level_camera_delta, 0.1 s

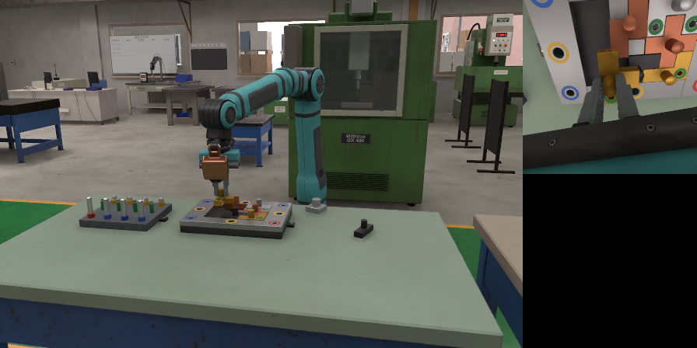R -121 376 1231, 0 100 0, 100 0 -5, 16. Camera 1331, 0 26 97, 100 1 0

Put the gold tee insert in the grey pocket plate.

R492502504500500500495
